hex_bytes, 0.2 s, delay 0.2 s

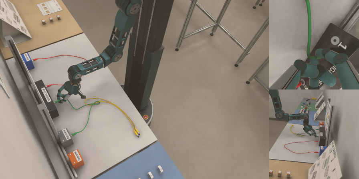R -324 1353 771, -61 70 -38, -59 -72 -37, 18, tips 0 30 107, 10 6 154, -9 5 153. Base. Camera 2256, 8 84 54, 100 -10 0

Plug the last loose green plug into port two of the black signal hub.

800800800800800800F9A8008008007B87D07D28117F17F2800800800
